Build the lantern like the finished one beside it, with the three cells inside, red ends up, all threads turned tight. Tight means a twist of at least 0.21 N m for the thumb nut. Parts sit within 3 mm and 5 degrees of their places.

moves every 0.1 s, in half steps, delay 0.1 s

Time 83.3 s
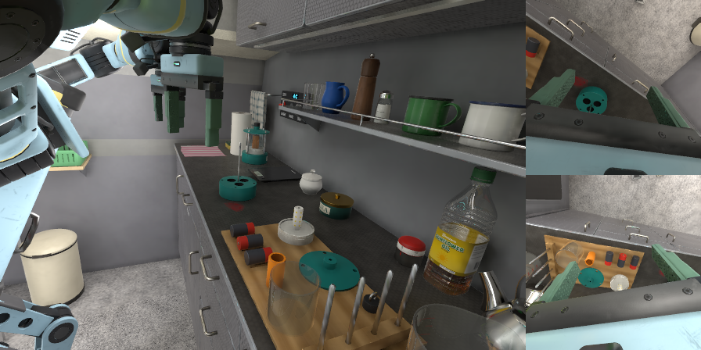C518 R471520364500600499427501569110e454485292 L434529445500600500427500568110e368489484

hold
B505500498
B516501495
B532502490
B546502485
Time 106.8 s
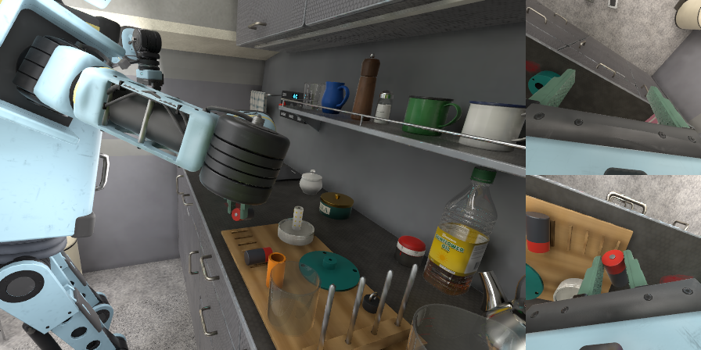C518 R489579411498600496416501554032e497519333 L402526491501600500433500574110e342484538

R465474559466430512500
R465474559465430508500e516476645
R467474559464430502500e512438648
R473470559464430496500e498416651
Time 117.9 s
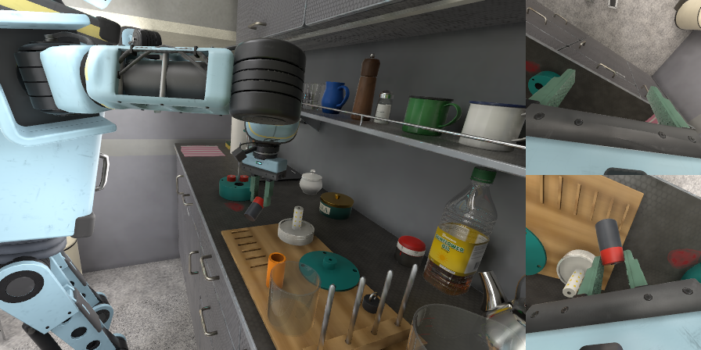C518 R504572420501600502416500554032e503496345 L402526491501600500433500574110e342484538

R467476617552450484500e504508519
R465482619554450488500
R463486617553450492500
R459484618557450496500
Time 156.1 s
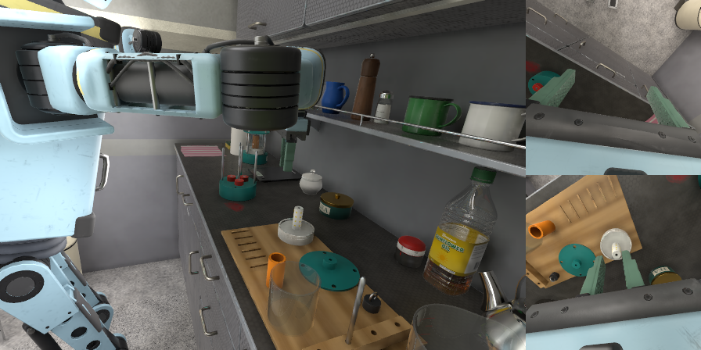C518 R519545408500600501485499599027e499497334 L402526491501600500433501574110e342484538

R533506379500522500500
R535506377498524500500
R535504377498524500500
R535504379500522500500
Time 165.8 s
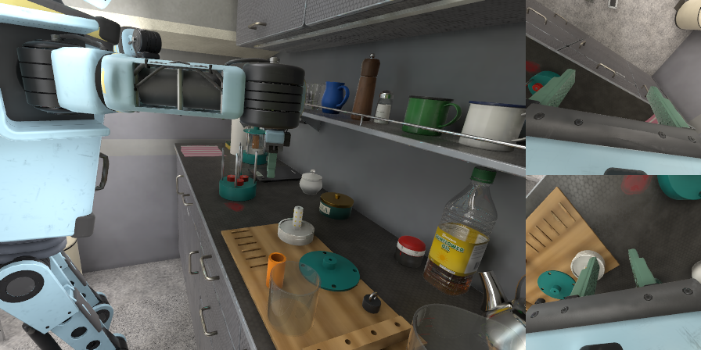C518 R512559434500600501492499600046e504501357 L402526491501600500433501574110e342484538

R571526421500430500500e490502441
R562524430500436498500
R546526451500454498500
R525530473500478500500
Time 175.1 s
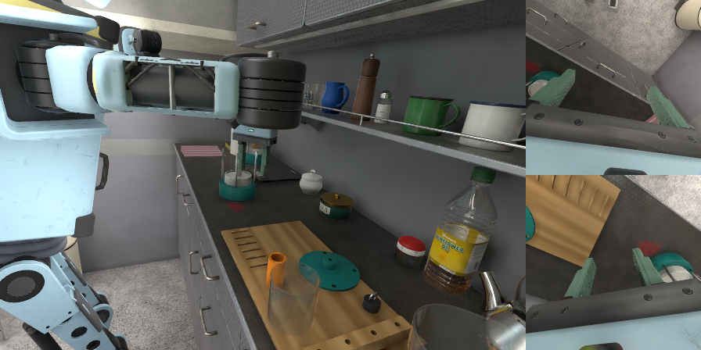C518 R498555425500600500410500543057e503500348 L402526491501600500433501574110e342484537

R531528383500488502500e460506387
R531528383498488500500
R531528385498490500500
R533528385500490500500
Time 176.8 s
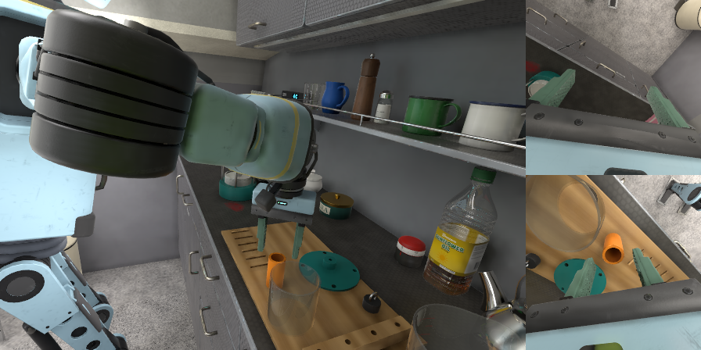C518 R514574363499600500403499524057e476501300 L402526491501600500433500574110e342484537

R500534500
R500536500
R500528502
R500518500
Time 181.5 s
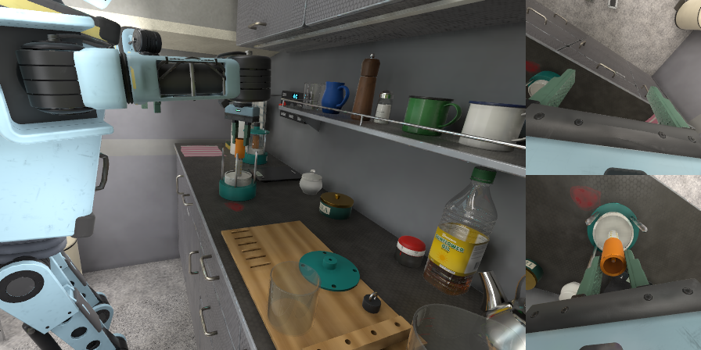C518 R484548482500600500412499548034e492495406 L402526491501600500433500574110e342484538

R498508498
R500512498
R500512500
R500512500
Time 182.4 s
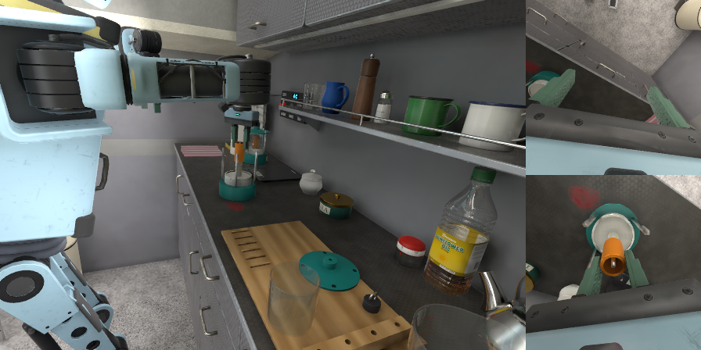C518 R483551482500600500412499548034e492496406 L402526491501600500433501574110e342484538

R498536500
R500552498
R500556500
R500546500
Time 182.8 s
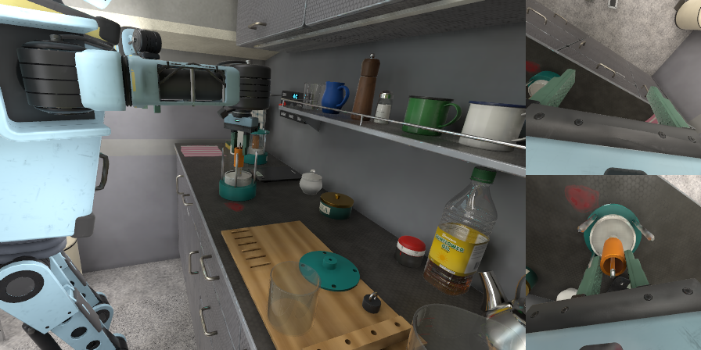C518 R483558482500600500412499548034e492500406 L402526491501600500433501574110e342484538

R500532500
R500518500
R500508500
hold
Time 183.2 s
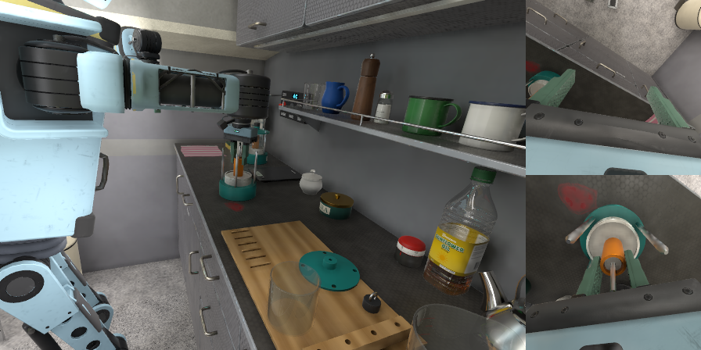C518 R483566482500600500412499548034e492504406 L402526491501600500433500574110e342484538

hold
R500502500500500500515
hold
hold
hold
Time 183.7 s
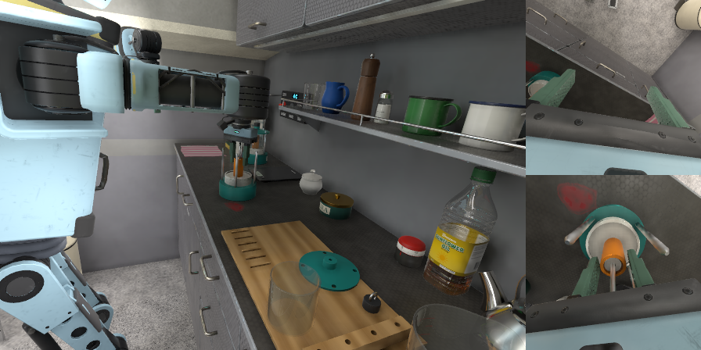C518 R483566482499600500412499548049e492504406 L402526491501600500433500574110e342484538

R500486500e500486498
R500462500e502474498
R502432500e502462496
R500412500500502500500e500454498
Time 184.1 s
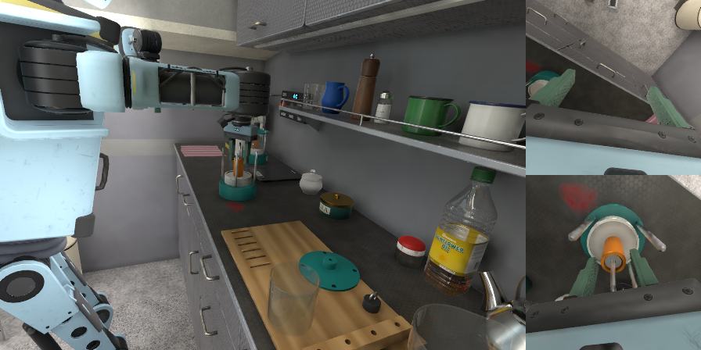C518 R483562482500600501412499548049e492502406 L402526491501600500433501574110e342484538

R506406483500502500540
R513428451500502500540
R523464418500502500540
R532496395500502500535
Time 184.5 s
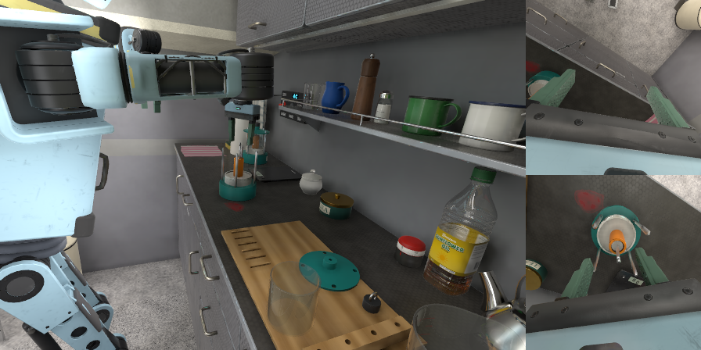C518 R484545478500600501413499549072e495493401 L402526491501600500433501574110e342484538

R535516381e539506386
R534522377498504502500e531508381
R531520379e521510380
R533524377498504500500e513516377
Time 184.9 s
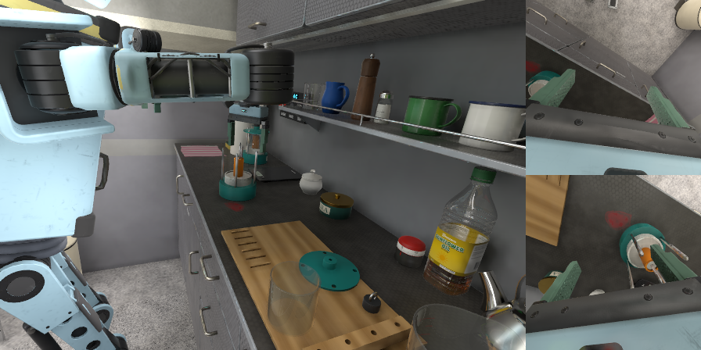C518 R491545454500600501414500550107e503493377 L402526491501600500433501574110e342484537

R535522377e501512375
R533524379498504502500e491514378
R533520381e481512377
R533522379500504500500
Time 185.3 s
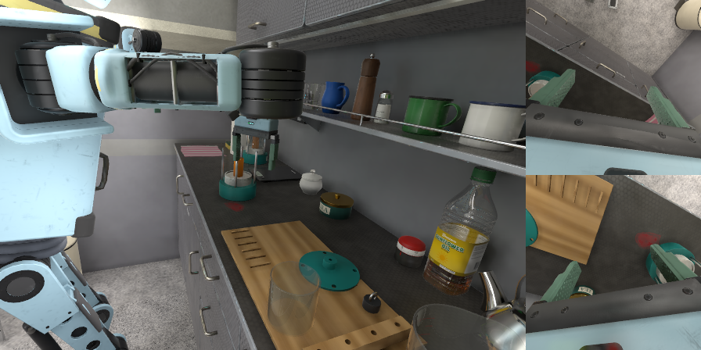C518 R498550427500600501415500553107e503496351 L402526491501600500433501574110e342484537

R533522379
R533520379498504500500
R533520381
R533520381498504500500
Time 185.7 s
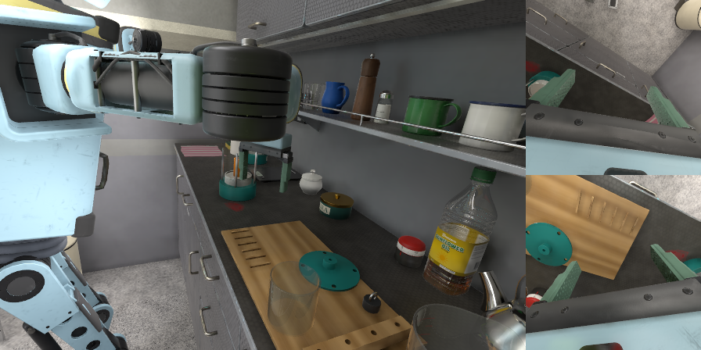C518 R505555401500600501416500555107e495499325 L402526491501600500433501574110e342484537

R533520381
R533520379500502500500
R535520377500504500500
R535522377498504500500e434504439
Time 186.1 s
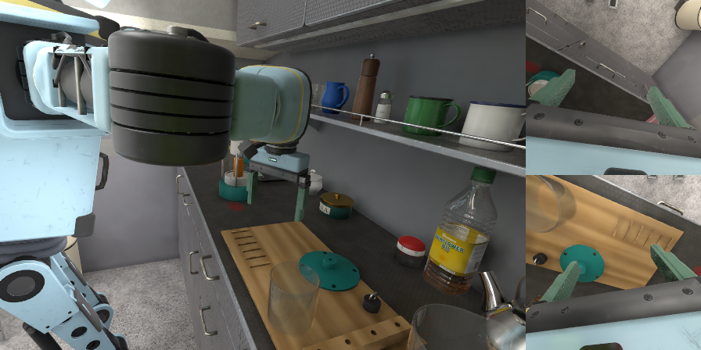C518 R512560375500600501417499556107e482501305 L402526491501600500433501574110e342484537

R533522385498504500500e441508451
R530520393
R525522416498502500500
R513530451
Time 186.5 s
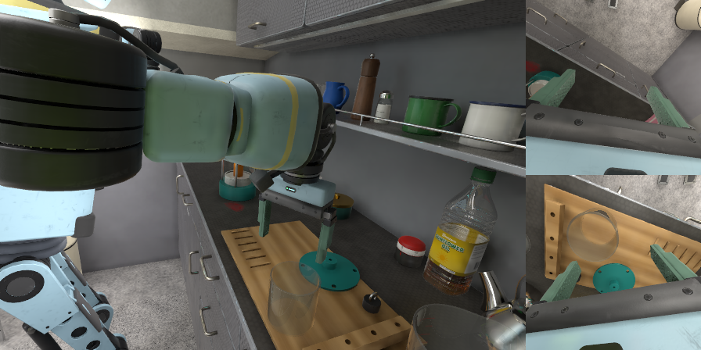C518 R519564350500600501419499558107e468502293 L402526491501600500433501574110e342484537

R506526483
R502514496
hold
hold
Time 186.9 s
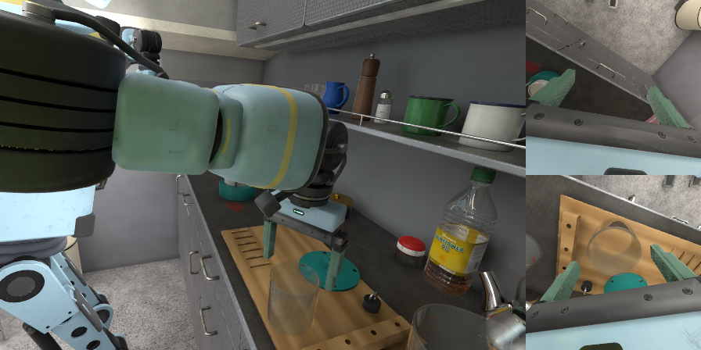C518 R521569344500600500419500559107e466501292 L402526491501600500433501574110e342484538

hold
R500520500
R498538502502500500500
R498540502
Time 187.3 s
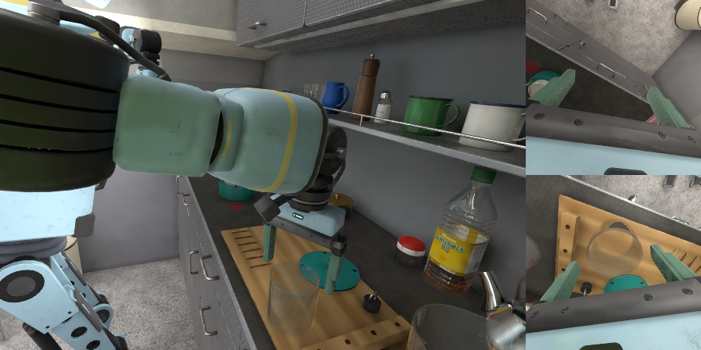C518 R521572344499600500419500559107e466501292 L402526491501600500433501574110e342484537

R500530502
R500520500
R500510500
hold
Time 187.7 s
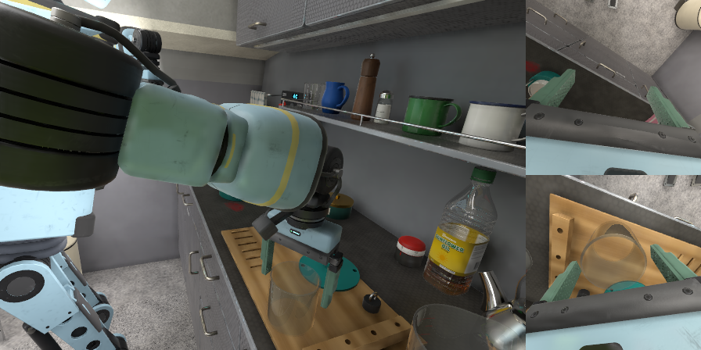C518 R521578344499600501419499559107e468501293 L402526491501600500433500574110e342484537

hold
R500500500500500500475
hold
hold
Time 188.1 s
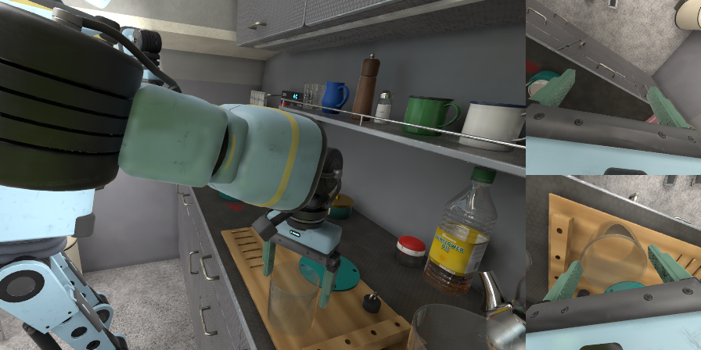C518 R521578344500600501419499559093e468501293 L402526491501600500433500574110e342484537

hold
hold
R500500500500500500495
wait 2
R497478506
R496456518
R487448549
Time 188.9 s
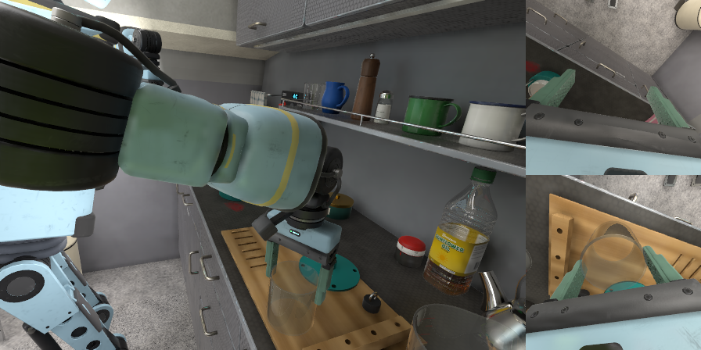C518 R521576344500600501419499559086e467501293 L402526491501600500433500574110e342484537

R477452580
R473454602500498500500
R470454609
R468454609
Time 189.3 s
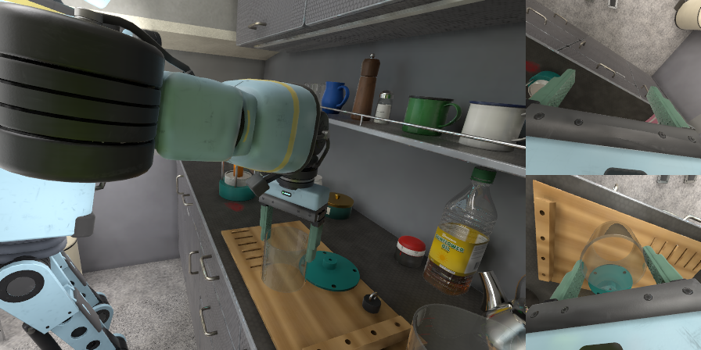C518 R517566359500600500419500559086e473501297 L402526491501600500433500574110e342484537

R468454609
R470452611500498500500
R470452611e564486581
R472454610
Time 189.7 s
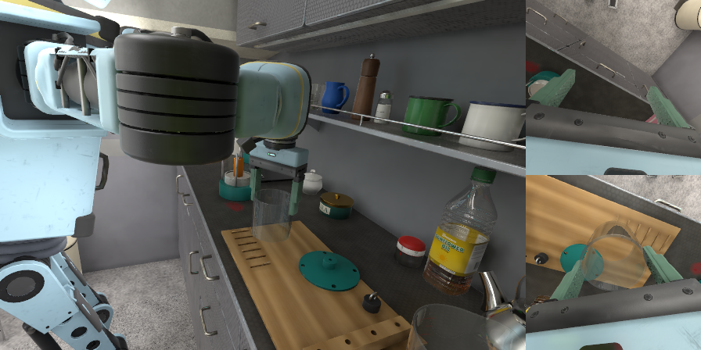C518 R510556383500600500418500558086e486501310 L402526491501600500433500574110e342484537

R472452608502498500500
R468454609
R470454609
R470454609500498500500e533468608
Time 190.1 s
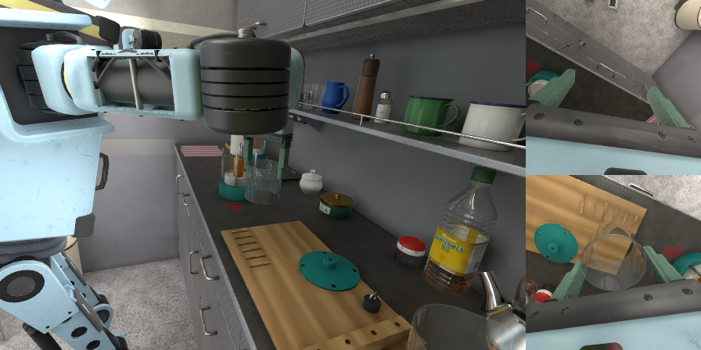C518 R504545406500600500418500557086e498497330 L402526491501600500433500574110e342484537

R470454609
R470454611500498500500
R470458609
R470460611
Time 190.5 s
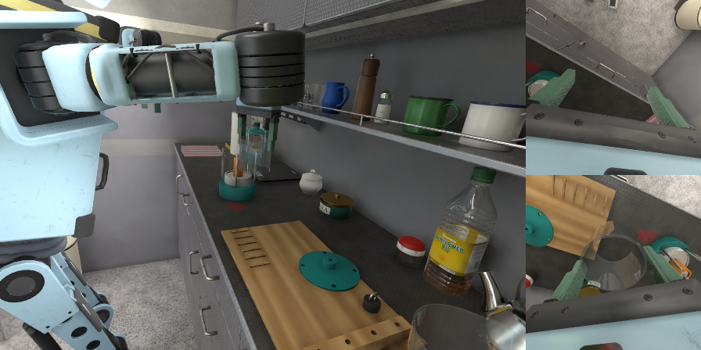C518 R497536430500600500417500556086e503490355 L402526491501600500433500574110e342484537

R470466611502498500500e488472613
R469472615e480474614
R467478617500498498500e469480615
R467484617e461486616
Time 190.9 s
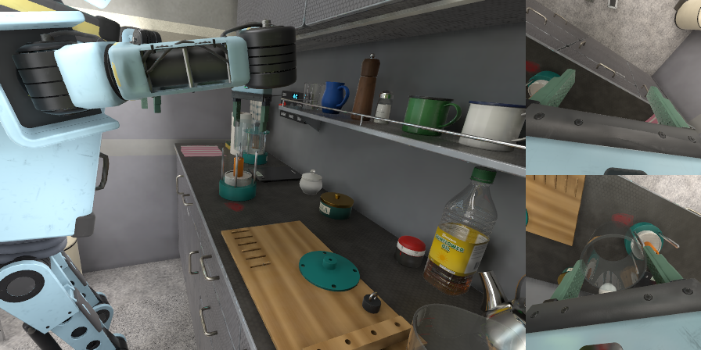C518 R491528454499600500416499555086e501485379 L402526491501600500433500574110e342484538

R470490613e454490608
R474522592502498500500e460508586
R483548565
R493578531
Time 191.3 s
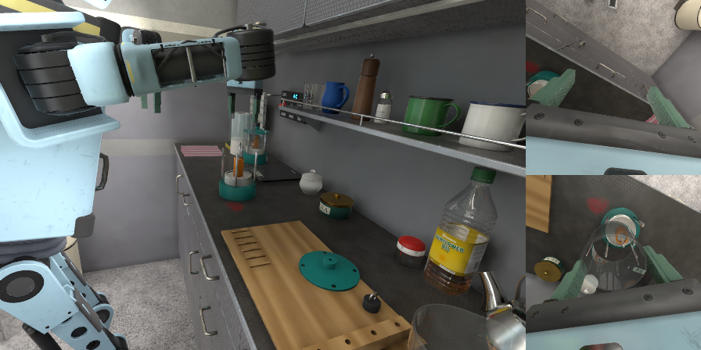C518 R484527478500600499416500554086e492483403 L402526491501600500433500574110e342484538

R499598508
R502600498
R502592498e506542499
R500570500
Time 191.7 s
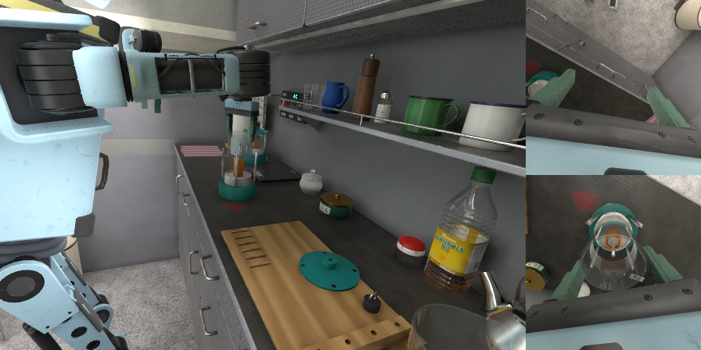C518 R483546482500600500416500554086e492493406 L402526491501600500433500574110e342484537

R498548500
R498524500
R500510498
hold
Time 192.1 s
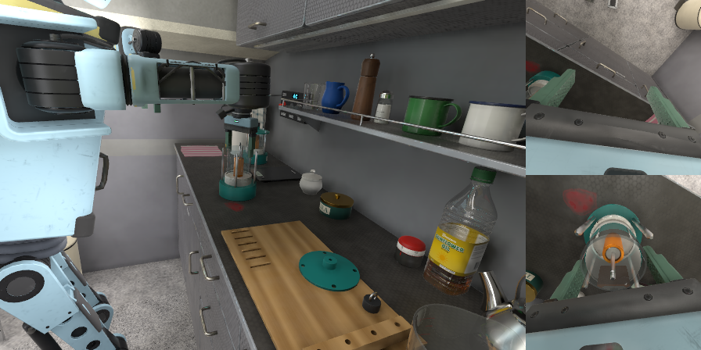C518 R483557482500600500416500554086e492499406 L402526491501600500433501574110e342484538

hold
hold
R500502500
R500506500
R500510500
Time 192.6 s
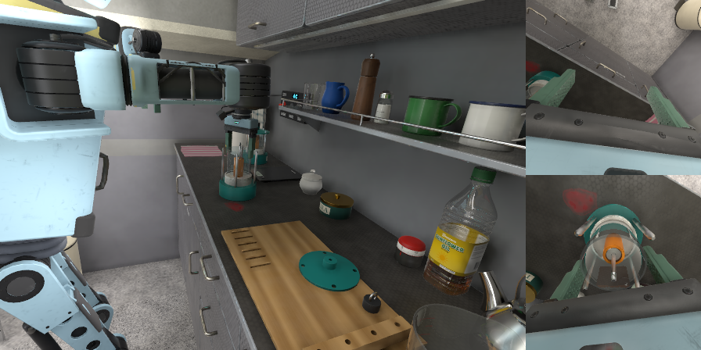C518 R483558482500600500416500554086e492499406 L402526491501600500433501574110e342484538

R500512502
R500512500
R500512500
R500510500
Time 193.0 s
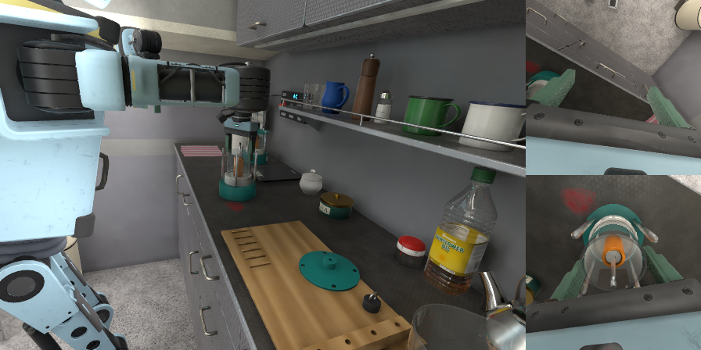C518 R483560482500600500416500554086e492500406 L402526491501600500433501574110e342484538

R500508500
hold
hold
R500500500
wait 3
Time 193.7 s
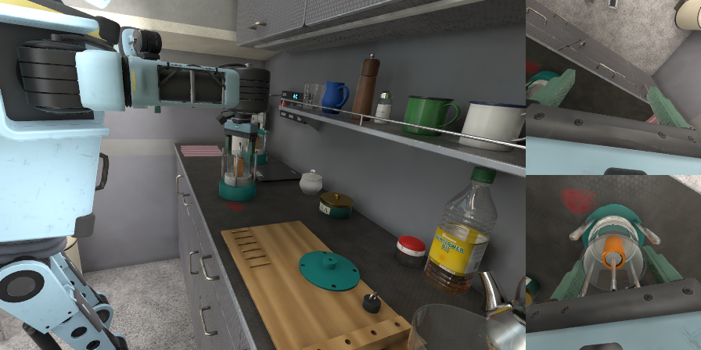C518 R483561482500600500416500554086e492501406 L402526491501600500433500574110e342484538

R500500500500500500515
hold
hold
hold
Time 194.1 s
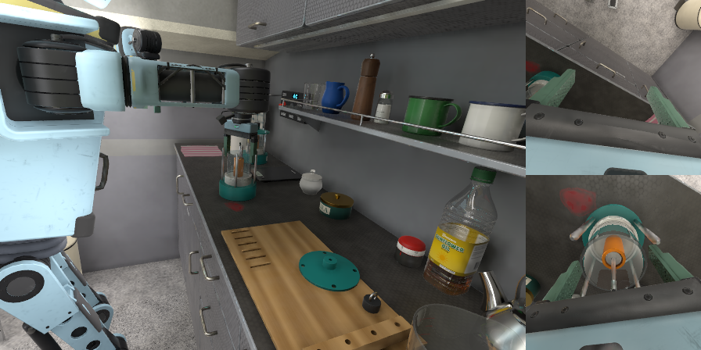C518 R483561482500600500416500554101e492501406 L402526491501600500433500574110e342484538

R500492500
R500472500
R500448500
R500422500
R509416487500500500460
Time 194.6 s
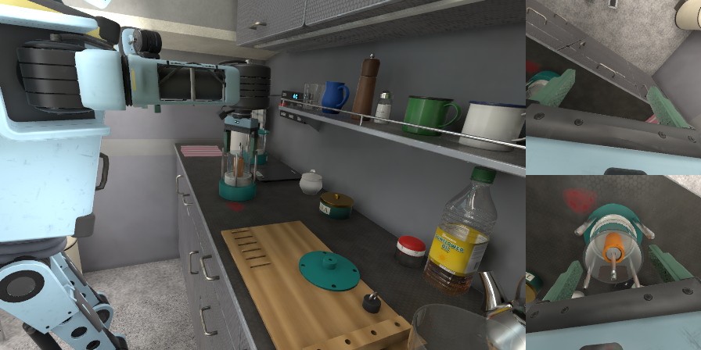C518 R483556482500600500416500554101e492498406 L402526491501600500433500574110e342484537

R529440453500500500460e523466454
R549476421498502500460e536482423
R559502404500502500471e543500404
R561516398e537510397
